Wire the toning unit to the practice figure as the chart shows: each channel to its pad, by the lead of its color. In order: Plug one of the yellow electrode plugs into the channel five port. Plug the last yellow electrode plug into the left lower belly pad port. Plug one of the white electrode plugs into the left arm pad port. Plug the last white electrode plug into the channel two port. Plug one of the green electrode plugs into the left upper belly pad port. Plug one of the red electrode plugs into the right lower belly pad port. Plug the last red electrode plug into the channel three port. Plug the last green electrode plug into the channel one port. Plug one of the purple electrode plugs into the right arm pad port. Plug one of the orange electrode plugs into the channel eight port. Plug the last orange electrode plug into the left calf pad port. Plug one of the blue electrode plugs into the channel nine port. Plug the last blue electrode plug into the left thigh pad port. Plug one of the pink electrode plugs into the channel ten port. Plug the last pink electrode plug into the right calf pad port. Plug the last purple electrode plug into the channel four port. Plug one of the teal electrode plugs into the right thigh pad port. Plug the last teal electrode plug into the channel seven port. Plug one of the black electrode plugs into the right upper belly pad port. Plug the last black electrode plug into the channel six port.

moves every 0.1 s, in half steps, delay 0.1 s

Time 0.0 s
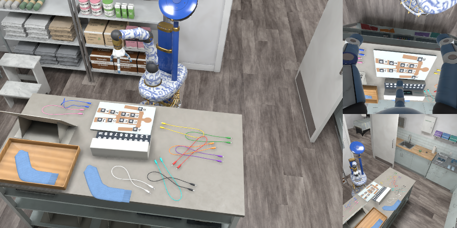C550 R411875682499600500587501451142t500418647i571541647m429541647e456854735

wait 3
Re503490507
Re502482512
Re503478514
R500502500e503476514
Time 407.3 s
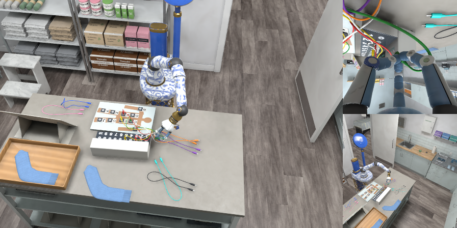C550 R485915548437570466501457410001t500495643i510501644m490502644e512842644

R501486512464546481500
R501488514462544483500
R501494516462546483500
R504500518462546481500
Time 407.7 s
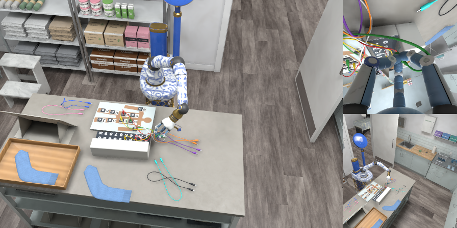C550 R486913552436570468464436432001t500495643i510501644m490502644e516842647

R500506518464546483500
R494514519465544485500
R485532513471534488500
R473546510481522492500
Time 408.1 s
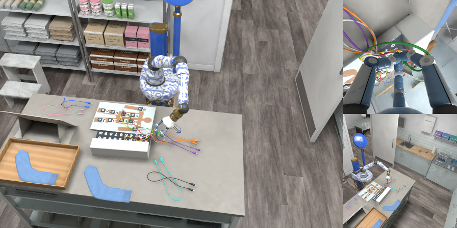C550 R484917555435570470439429465001t500495643i510501644m490502644e520843649

R464544503492512495500
R462534499
R464520497
R466506499
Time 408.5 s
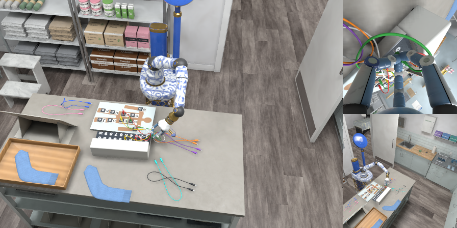C550 R476925555435570471436429471001t500495643i510501644m490502644e519846646

R466500499
R466498497
R466498497
R468498499
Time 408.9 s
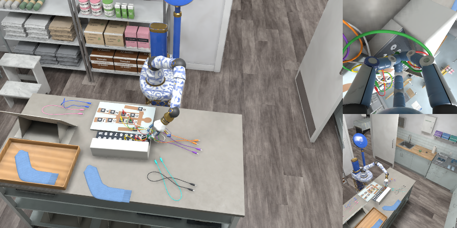C550 R468925555435570471436429471001t500495643i510501644m490502644e517844645

R480500500498500500500
R494500499
hold
hold
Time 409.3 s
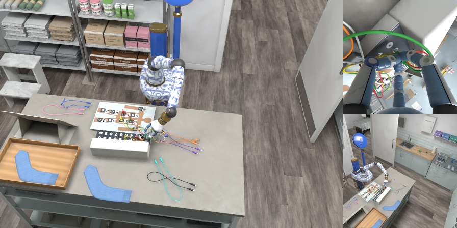C550 R466925555435570470436429471001t500495643i510501644m490502644e516844645

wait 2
R502502500
R504504500498502500500
R504504500
R504504500498502502500
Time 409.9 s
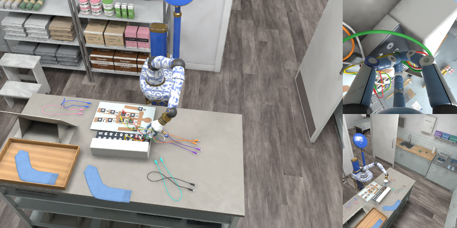C550 R467925554435570470436428473001t500495643i510501644m490502644e517845644

R502506500
R502506500
R500504500
R500502500
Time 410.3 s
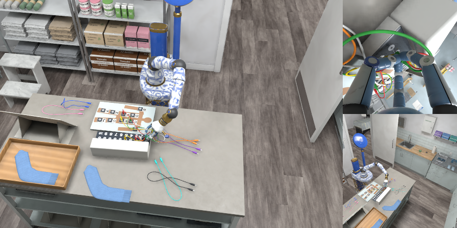C550 R467927554434569470436428473001t500495643i510501644m490502644e518846644

R500502500
R500502500
R500502500
hold
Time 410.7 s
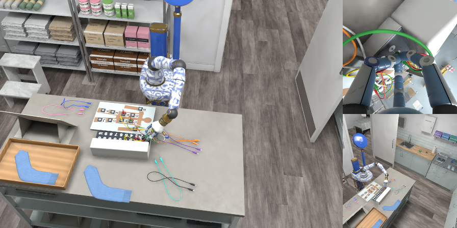C550 R467927554434569470436428473001t500495643i510501644m490502644e518847644

R500502500
hold
hold
R500502500
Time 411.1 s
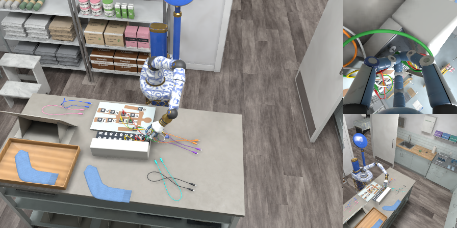C550 R467928554434569470436428473001t500495643i510501644m490502644e518847644

hold
hold
R498502500
hold
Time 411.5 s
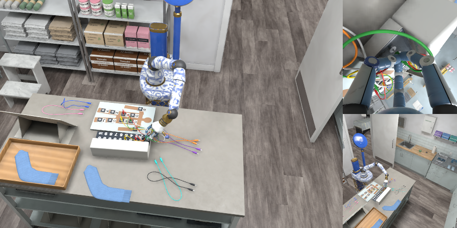C550 R467928554434569470436428473001t500495643i510501644m490502644e518847644

R500500500
hold
hold
hold
